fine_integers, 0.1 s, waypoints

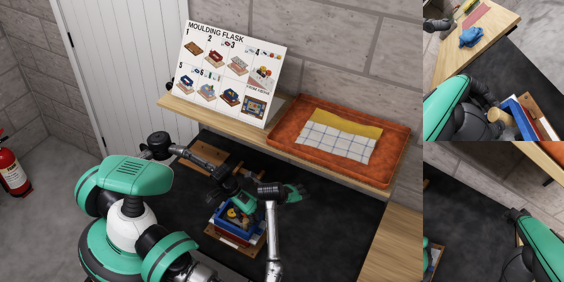R 499 -299 1033, -1 0 -100, 100 1 -1, 96, tips 15 -36 106, 21 129 107, 4 130 108, -13 131 104, -30 124 85. L 421 -198 918, 1 -3 -100, -25 97 -4, 18, tips 15 -29 124, 21 -62 126, 4 -62 126, -13 -55 121, -27 -57 109. Base. Camera -213 -769 2186, 46 54 -70, 73 -68 -4
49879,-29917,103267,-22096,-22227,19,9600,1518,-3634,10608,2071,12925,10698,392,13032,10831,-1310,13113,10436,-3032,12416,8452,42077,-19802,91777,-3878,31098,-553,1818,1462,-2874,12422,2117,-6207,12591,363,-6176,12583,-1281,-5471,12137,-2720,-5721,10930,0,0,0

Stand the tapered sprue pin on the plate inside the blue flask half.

49842,-29965,103333,-22096,-22225,21,9454,1531,-3621,10629,2057,12838,10791,396,12955,10814,-1304,13116,10430,-3033,12492,8348,42080,-19785,91960,-3880,31099,-549,2003,1454,-2804,12420,2116,-6361,12590,367,-6326,12584,-1281,-5621,12137,-2720,-5871,10930,5,-30,-3
